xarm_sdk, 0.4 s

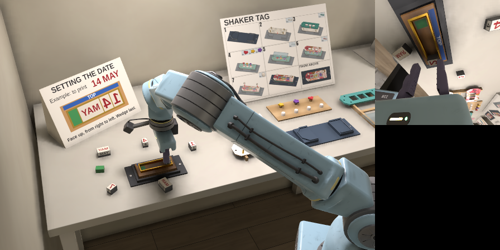R 583 -245 66, 0 1 -100, 51 -86 -1, 36. Base. Camera 262 666 885, 21 -77 -60, -97 -26 0
arm.set_servo_cartesian([583.3, -245.2, 65.8, -179.5, -0.4, 30.9])
arm.set_gripper_position(420)
base.move(0.0, 0.0, 0.0)

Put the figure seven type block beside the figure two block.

arm.set_servo_cartesian([634.1, -189.4, 65.5, -179.4, 0.2, 4.2])
arm.set_gripper_position(474)
base.move(-0.1, 0.0, 0.0)
